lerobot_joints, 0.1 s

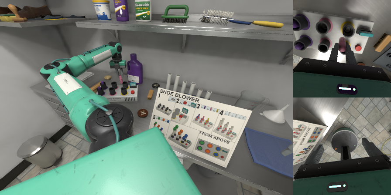R joints 110 25 -92 106 -70 92 -99, 499 -38 288, 0 0 -100, 0 -100 0, 110. L joints 85 117 -81 83 92 -95 31, 212 835 191, 1 -1 -100, 90 -43 1, 20. Torso joints 692. Base. Head 65 40. Camera 89 80 592, 32 69 -65, 91 -42 0
{"right_j1.pos": 110.5, "right_j2.pos": 25.2, "right_j3.pos": -91.9, "right_j4.pos": 105.8, "right_j5.pos": -70.3, "right_j6.pos": 91.5, "right_j7.pos": -99.4, "right_grip.pos": 100, "left_j1.pos": 85.1, "left_j2.pos": 116.6, "left_j3.pos": -80.8, "left_j4.pos": 83.4, "left_j5.pos": 92.0, "left_j6.pos": -94.8, "left_j7.pos": 31.5, "left_grip.pos": 19, "t1.pos": 691.7, "forward.pos": 0.0, "left.pos": 0.0, "turn_left.pos": 0.0, "pan.pos": 64.9, "tilt.pos": 40.3}

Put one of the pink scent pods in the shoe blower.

{"right_j1.pos": 110.5, "right_j2.pos": 25.2, "right_j3.pos": -92.0, "right_j4.pos": 105.8, "right_j5.pos": -70.4, "right_j6.pos": 91.5, "right_j7.pos": -99.5, "right_grip.pos": 100, "left_j1.pos": 84.4, "left_j2.pos": 117.7, "left_j3.pos": -81.2, "left_j4.pos": 77.5, "left_j5.pos": 91.5, "left_j6.pos": -93.9, "left_j7.pos": 25.8, "left_grip.pos": 0, "t1.pos": 691.7, "forward.pos": 0.0, "left.pos": 0.0, "turn_left.pos": 0.0, "pan.pos": 64.9, "tilt.pos": 40.3}
